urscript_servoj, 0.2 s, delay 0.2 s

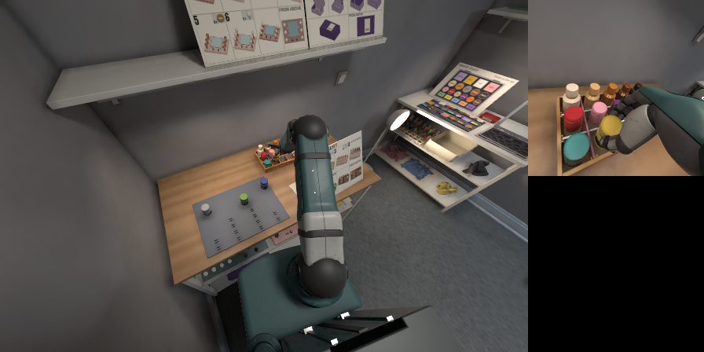R joints 13 55 87 -4 31, 731 -130 108, 21 26 -94, 79 -61 0, 36, tips 16 19 124, 24 71 126, 6 71 126. Torso joints 713. Base. Head -16 51. Camera 13 152 859, 60 -17 -78, -27 -96 0
servoj([0.2352, 0.9675, 1.5248, -0.0728, 0.5325])
rq_move(158)
set_thumb([0.016, 0.019, 0.124])
set_index([0.024, 0.071, 0.126])
set_middle([0.006, 0.071, 0.126])
set_torso([0.713])
set_base([0.000, 0.000, 0.0000])
set_head([-0.2775, 0.8971])

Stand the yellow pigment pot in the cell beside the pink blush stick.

servoj([0.2357, 1.0507, 1.5005, -0.1508, 0.5190])
rq_move(198)
set_thumb([0.016, 0.033, 0.122])
set_index([0.023, 0.064, 0.124])
set_middle([0.006, 0.063, 0.124])
set_base([0.000, 0.000, 0.0004])
